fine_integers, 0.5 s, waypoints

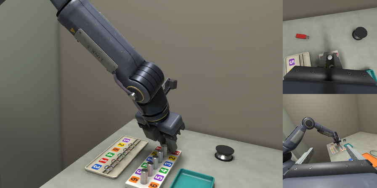R 411 -75 307, 28 96 -7, 93 -28 -24, 110. L 621 437 27, 22 49 -85, 91 -41 0, 19. Camera 717 -185 341, -27 92 -27, 95 29 6
41081,-7512,30741,-15500,-8973,-12031,11000,62104,43742,2746,-23146,-15036,-6658,1924

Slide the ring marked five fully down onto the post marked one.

41082,-7488,30745,-15496,-8980,-12038,11000,62145,43753,3747,-23155,-15043,-6628,3424
